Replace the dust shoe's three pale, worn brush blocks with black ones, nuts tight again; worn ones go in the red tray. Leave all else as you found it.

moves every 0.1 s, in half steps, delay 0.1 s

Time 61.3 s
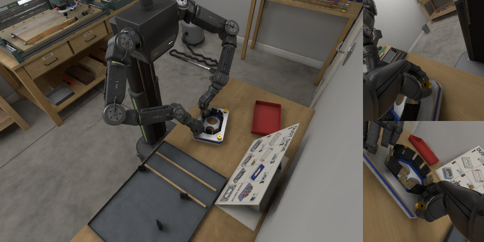C551 R508740430499600499599501510016t513525604i520553605m505554606r492534552l483533547e419670404 L522740475502600501577498564017t513475604i520446605m505445605r492466552l483467547e558663552

R498498498502388498500 L496498502496386502500r500500498l500500498
R500498496500390498500r500500498l500500498 L496496500496386502500
R500498496500390498500 L498496500496386500500i499507498r500500498l500500498
R500496498502388498500r500500498l500501498 L500496500496384498500
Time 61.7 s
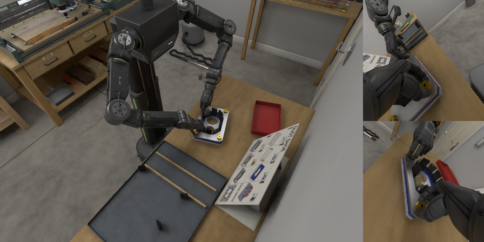C551 R508740430499600499577502564016t514525604i520553605m505554606r492534550l482533545e428661398 L522740476500600501528499596017t511476604i520447605m505445605r492466550l482467545e553671563

R500496498502384498500e574508509 L500498500496382498500
R500496500504384500500 L500498498496382498500m500510496r500499498l500499499
R500496500502384500500t499515495i498491497r500501499l500501499 L500498500496384498500
R500496500502402500500 L502498500498400498500
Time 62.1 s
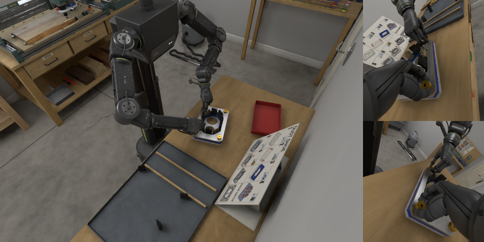C551 R508740429500600499527501596016t514525604i520553605m505554606r492534548l482534543e439662400 L522740475500600500468500595017t511475604i520447605m505445605r492466548l482466544e541685568

R500498502502426500500 L502498502498424498500
R500498502500454500500 L500498502500452498500
Rt498515495r499501499 L500498502500474498500t503484495r499499499l500499499
R500498502500488500500
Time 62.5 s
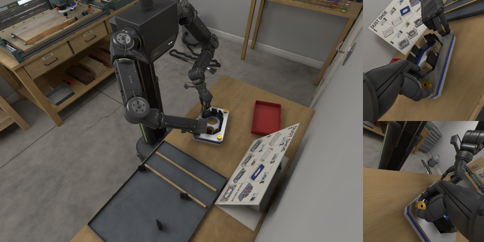C551 R508740429501600500495500600016t514524604i520553605m505554606r492535547l482535543e446663402 L522740475500600499439501579017t512476604i520447605m505445605r492465547l482465543e533692566

hold
hold
hold
Rt498514496i499493498m500491496r500501500 Lt502485496r500499500
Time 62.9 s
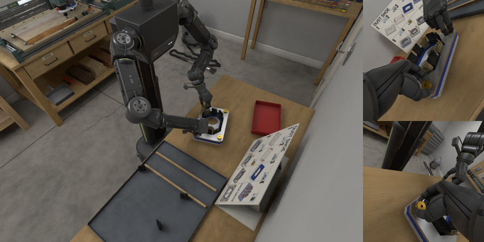C551 R508740429501600500493500600016t513524604i520553605m505554606r491535547l482535543e447663402 L522740475500600499438501578017t512476604i520447605m505445605r491465547l482465542e532693566

R500496502498502500500t499506498i499497499m500496498 L498498502500502500500t501493498i499503499m500504498
R498490502500506500500t501500500i500501500m500501500r500499500 L498492502500506500500t500501500i500499500m500499500r500501500
R498484502500514500500t500499500r500499500 L498484502500512500500t500501500r500501500
R498476502500526500500t500499500i500502500m500501500 L498476502500526500500t500502500i500499500m500499500e530474505
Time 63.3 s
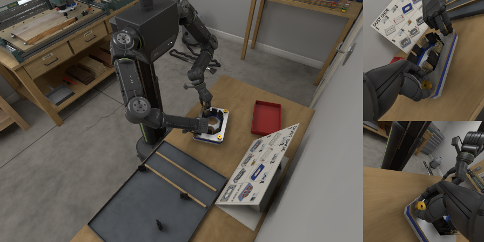C551 R508739429501600500495500600020t514523604i520554605m505555606r491535547l482535543e446663402 L522739475500600500440501580020t512477604i520446605m505444606r491465547l482465542e533692566

R498474502500544500500t500498500i500502500m500502500 L498474502500544500500t500502500i500498500m500498500e546460509
R498476502500578500500t500496500i500504500m500504500e440478477 L498476502502580500500t500504500i500496500m500496500
R498482502500612500500i500505500m500506500r500500503l500500502e420474476 L500480502502612500500i500495500m500495500r500501503l500501501
R500484500500632500500t499497500i500504500r500499503l500499503 L500484502500632500500i500496500m500497500l500502504
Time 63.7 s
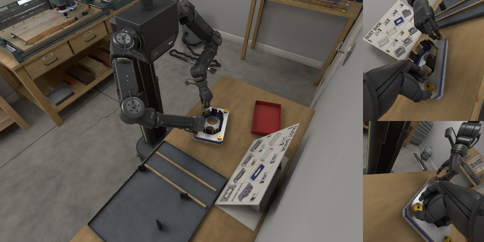C551 R508736429500600499529501596026t514520604i520558605m505559606r491535548l482535543e438660399 L521736475501600501470500596027t512481604i520442605m505440606r491466547l482465543e542684567

R498488502502638498500r500499506l500498505 L502486502500636502500t501502500r500501506l501503504
R498490506504634498500i500501500l500499503e420504500 L504488504498634502500l501501505
R498492510504632496500m501500499e414548522 L506490502498630502500i500499500
R500494510504634494500r500500502l501500501e419582542 L508494500498632502500r500500502
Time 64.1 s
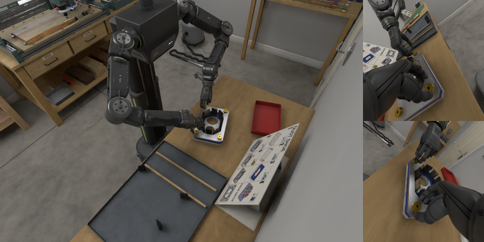C551 R508735429498600499585503553030t513518604i520561605m505562605r491534554l481533547e425659398 L521735476502600501542498591031t513482604i520440605m505439606r491467553l482467548e555668562

R502496504500642494500r500500502l501500501 L508498498500638502500r500500502l500500502
R504500498498652494500l501500501 L504500498500648502500
R504504494496660494500l500500501 L500504498500654504500
R504510494496650494500l500500502 L496508498500646506500
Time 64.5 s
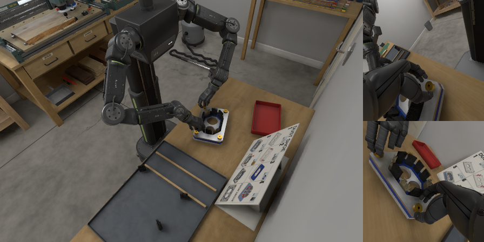C551 R508736430497600501598503481030t513518604i520561605m506561605r491534555l482533549e418675406 L523736476503600501592497538031t513483604i520439605m505439606r491467555l482467550e559662548

R500518496496608494500 L496516498500604506500
R498522498 L496520500
R496522502 L496520500
R498518502498510498500t500503500i500496500m500497500 L496516502t500497500i500503500m500505499
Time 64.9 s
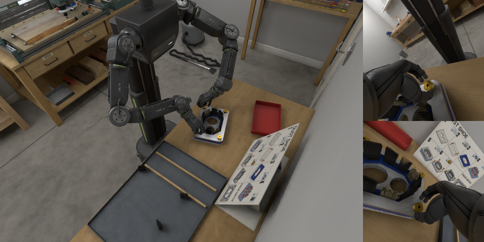C551 R508739429500600501579500439030t513518604i520561605m506561605r491534556l482533550e419685415 L522739475501600500600499495031t513483604i520439605m505439606r491467555l482467550e556664537

Rt500504500i500495500m500496500 L498510502t500495500i500504500
Ri500495500m500496500 Li500504500m500505500
Rt500503500i500495500m500496500 Lt500496500i500504500m500504500
R498500502500496500500t500503500i500495500m500496500 L500500502500496500500t500497500i500504500m500504500
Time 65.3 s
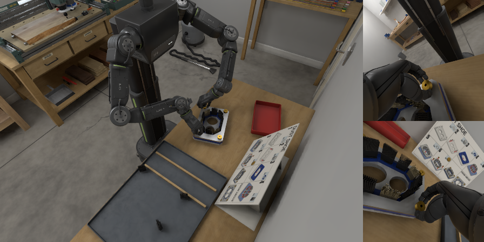C551 R508740429501600500578500438022t513522604i520555605m506557605r491534556l482533550e419685416 L522740475501600500600499494021t513478604i520444605m505444605r491467555l482467550e555665537

R498498502500484500500t500498500i500495500m500496500 L498498502500484500500t500499500i500504500m500499500
R498498502500466500500t500498500i500500499m500496500 L498498502500466500500i499500500m500501500
R498500502498438500500t500505499i499496499m500499500e489454460 L498500502500438500500t500492498i499502499m500504498r500500499l500500499e511498548
R498500502498414500500t501513497i499493498m499496498r500500498l500500498 L498500502498414500500t501487496i499505498m500507497r500500497l501500498
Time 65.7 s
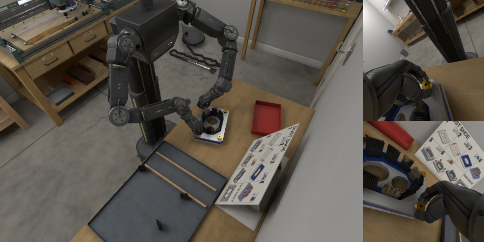C551 R508740429500600500587500450020t513521604i520554605m506554605r491534556l482533550e418683413 L522740475501600500600499508020t512477604i520445605m505445605r491467555l482467550e556665540

R498498502500398500500t501518495i498490497m499493497l501500498 L500500502498398500500t502486496i499506498
R496498502500390500500i499490497r500500497l501500498 L498498502498392502500t503486496i499507498m500506498l501500498
R496498502502388500500t502516495i499489496m500493497l501500498 L498498502498388502500t503485495m499507498r500500498l501500498
R496498502502388500500r500500498 L498498502498388502500i499508498r500500498
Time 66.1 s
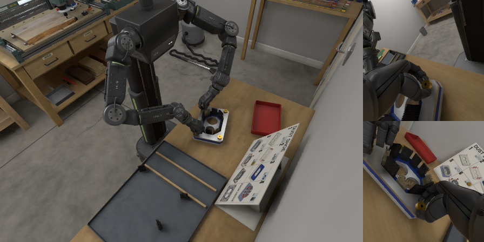C551 R508740430499600499600501504017t511524604i521553605m505554605r492534553l483533548e419671404 L522740475502600501581498559017t512475604i520446605m505447604r492467552l483467547e558664551

R498498500502390500500r500500498l500500498 L496498502496388502500t503485495r500500498l500500498
R498496496500390498500 L494498502496388502500r500500498l500500498
R500496496500390498500i497491497m500492497r500500498l500500498 L494496502496388502500
R500496498500388498500 L496496500496386500500t504484495r500499498l500499498
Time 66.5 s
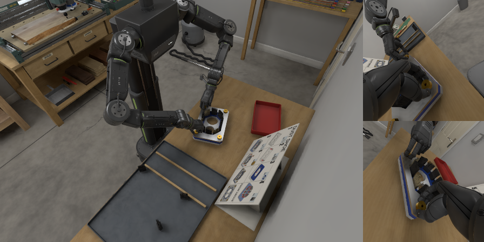C551 R508740429499600499581501559016t513525604i521553605m504553604r492534551l482533546e427661398 L522740475500600501535499594016t511476604i520446605m504447605r492467550l482467545e554670562

R500496500502386498500i497489497r500500498l500501498 L498498500496384498500
R500496502504386498500 L500498500496382498500
R500496502504386500500 L500498500496382498500
R500496504502394500500t499514496r500501499l500501499 L500498500496390498500t505485496r500499499l500499499e418576492
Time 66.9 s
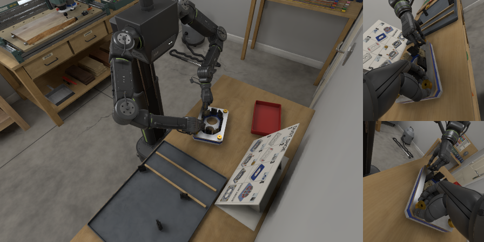C551 R508740429501600499534500594016t515525604i521553606m504553604r492533549l482534544e437663400 L522740475499600501475499597016t511475604i520446605m505447605r492466548l482466544e541684568

R500496504500414500500 L500498500498412498500
R500496504500440500500 L500498500498438498500
R500496502500464502500 L500498500500464498500
Rt499516495m501495498r500501499
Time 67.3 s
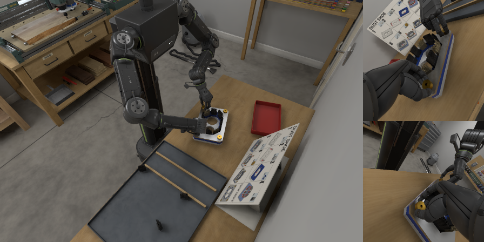C551 R508740429501600500496500600016t514524604i520552606m504553604r492534548l482535543e445664402 L522740475500600499440500580016t512476604i520446605m504448605r492465547l482465543e533692566

Lt504483495m500504498r500499499
hold
Rt498513496i498491497m501496498r500501499
Rt498511497i498492497m501497499
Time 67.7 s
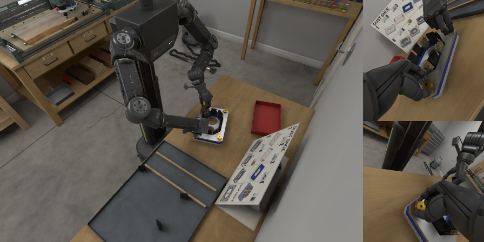C551 R508740429500600500493500600017t513524604i521552606m505553605r492535547l482535543e446664403 L522740475500600500438500578016t513476604i520446605m505448604r492464547l482465543e532692566

Rt499507498i499495498m500498499 Lt502489497i499505499m500503499
R500498504500502500500t500502500i500499500m500499500r500499500 Lt501497500i500501500m500501500
R500496504500504500500t501500500i500501500m499500500 L500496500500502500500t500501500i500499500m500499500
R500490502500508500500t500499500i500501500m500501500 L500490500500508500500t500501500i500499500m500498500
R498484502500516500500t500499500i500502500m500502500e488488490 L498484500500516500500t500501500i500498500m500498500
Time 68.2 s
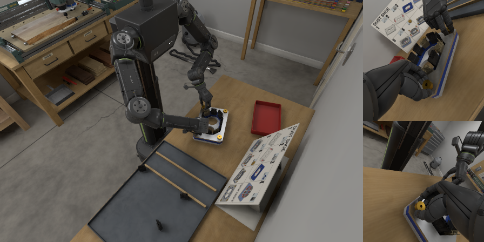C551 R508740429500600500494500600020t514521605i521554606m504554605r492535547l482535543e446664403 L522740475500600500438500578020t512478605i520445605m505447605r492464547l482465543e533692566

R498476502500528500500t500498500i500502500m500503500e476482484 L498478502500530498500t500501500i500497500m500497500
R498474502500550500500t500495500i499507500m500506500r500500501l500500501 L498476502500550498500t501504500i500495500m500494500r500500501l500500501
R498476500500584500500t499496500r500499505l501498502 L498478502500586500500m500494500r500502505l501502502
R496482500500614500500t499498500i499504500m501504500r500499504l500498504 L498480502500616500500r500501504l500502504
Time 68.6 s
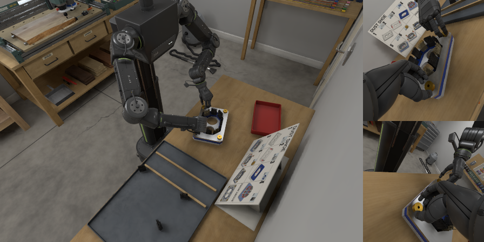C551 R508737429500600500511500599028t514518604i521559606m504558605r492535548l482535543e440661400 L522737475501600500453500588027t513481605i520441605m505442605r492464547l482465543e538688567

R496486500500632498500l500499503 L498484504500632502500t500501500m501498500l500501503e598394492
R496488500500636498500r499501503 L498486504500634502500i500499500r500500502e597386470
R496490504502632496500l500500501e424498497 L500490504500630502500l500500501
R498492508504630496500r500501503l500500501e424534517 L504492502500628502500l500500501
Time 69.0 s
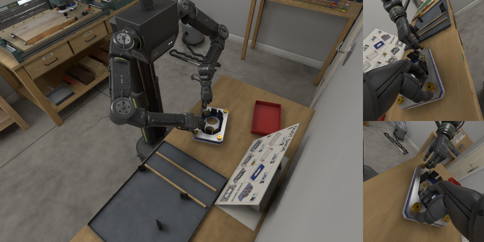C551 R508735428498600497571503571031t513517604i520561606m505561605r492534552l482533547e427658397 L521735475501600501519499598031t513483605i520439605m505439605r492466552l482467547e552672565

R500494508504632494500r500500502l500500501e429568535 L506496502500630502500r500500502l500500501
R500498504502640494500l501500501 L506496500500638502500l500500501
R502502500498650494500l501500501 L504500498498648504500l500500501
R504506496496658494500r500499501l500500501 L500504498498654504500r500500502l501500502
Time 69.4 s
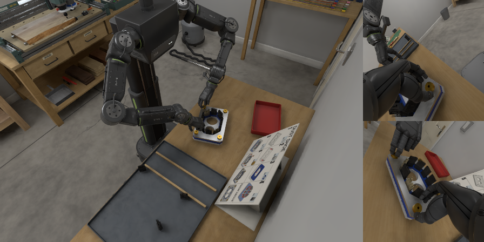C551 R507735430497600501600503509031t513517604i520561606m505561605r491535555l482533548e418669403 L522735476503600501578497563031t513483605i520439605m506439605r492466554l482467548e559662552

R504512494496640492500l500500502 L496510498498636506500
R502518496496598494500 L496518498500594506500
R498522498 L496520500
R498522500 L496520500
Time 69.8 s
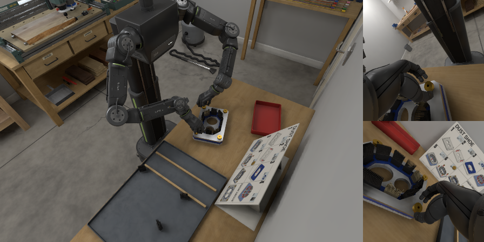C551 R508737429500600501584501445031t513517604i520561606m505561605r491534556l482533550e419682413 L522737475501600499600499502031t513483605i520439605m506439605r492466555l482467550e556664539

R498516502t500505500i500494499m500495500 L496514502t500494500i500505500m500504500
hold
R498504502t500505500i500494500m500495500 L498504502t500495500i500505500m500504501
Rt500504500i500496500m500495500 Lt500495500i500505500m500504500
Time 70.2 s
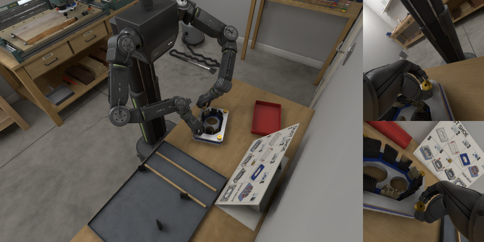C551 R508740429500600500580500441023t513521604i520556605m505557605r491534556l482533550e419684414 L522740475500600500600500496023t513478605i520443605m505443605r492466555l482467550e555665538

R498500500500494500500t500504500i500501500m500495500 L498500502500494500500t499500500i500505500m500505500
R498500502500482500500t500501500i500498500m500499500 L498500502500482500500i500503500m500501500
R498500502500460500500t500508498i499495499m500497498r500500499l500500499e492468474 L500500502500460500500t500492498i499502499m500503499
R498500502500434500500t501514496i499491498m499494497r500500497l501500498 L500500502498434500500t502484495i499505498m499505497r500500497l500500498
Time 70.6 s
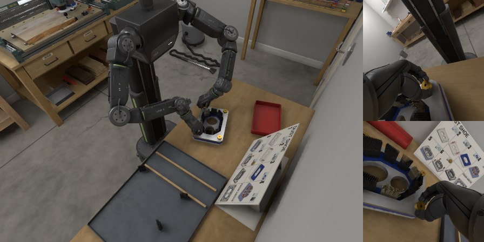C551 R508740429500600500583500444020t513523605i520555606m505555606r491534556l482533550e419682413 L521740475500600500600500501021t512479605i521446606m506445606r492466555l482467550e556666539

R498498502500412500500t501517494i499490497m499491496 L500500502498410500500t503479493i498507497m499508496e513494568
R498498502500398500500l501500498 L500498502498398500500t503482494i498508498l500500498
R498498502500392500500t500516494m500491497r500500498l500500498 L500498500498392500500t502485495m500508497r499500498l500500498
R498498500502388498500t500516495i498491497r500500498 L500498500498390500500t502484495m500509497r499500498
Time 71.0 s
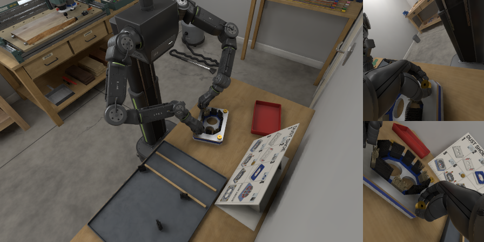C551 R508740429499600499599501486016t514525604i520553605m504555605r492534553l483533548e418672405 L522740475501600500589499545017t513475604i520446605m505445605r492466553l482467547e557664550

R498498500502390498500t500515495r500500498l500500498 L500498500498390502500t501484495i499509497r500500498l501500498
R498498498502390498500 L498498502496390502500t500484495r500500498
R500498496500392498500m501490496r500500498l500501498 L498498502496390502500r500500498l500499498
R502496496500392498500 L500498500496388500500
